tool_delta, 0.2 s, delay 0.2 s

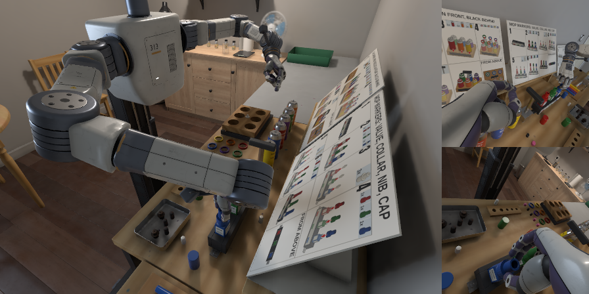R 2 469 359, -5 100 -2, -20 1 98, 28, tips 15 25 124, 23 68 125, 7 68 125, -10 41 66, -22 39 59. L 159 317 805, -56 64 -52, -68 0 74, 0, tips 33 -78 95, 28 -110 121, 5 -40 64, -9 -38 59, -22 -37 55. Base. Camera 601, 0 60 80, 100 1 0

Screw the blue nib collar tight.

R501500500507500398494t500504500i500495500m500496500r500501499l500500500 L500500500t500500500i500500500m500500500r500500499l500500500 B500500500
